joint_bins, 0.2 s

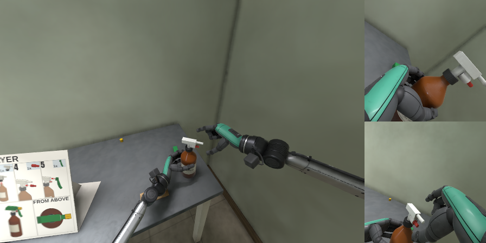R joints 47 65 -61 122 58 -10 29, 463 -54 1109, 27 64 -72, 67 41 62, 52, tips 15 2 125, 15 94 127, 6 44 71, -10 40 63, -21 39 57. L joints -7 8 -19 100 70 -8 21, 488 7 968, 43 -90 -8, -90 -43 0, 66, tips 15 -7 124, 21 -88 125, 4 -88 125, -13 -89 122, -28 -84 110. Torso joints 367. Base. Camera 100 6 1444, 82 6 -56, 7 -100 0

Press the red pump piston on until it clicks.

126 121 137 140 94 102 121 162 128 122 127 128 132 127 128 128 132 128 128 130 128 128 130 128 128 128 128 128 128 128 136 128 128 128 128 128 128 128 128 128 128 128 128 128 128 128 128 128 128 128
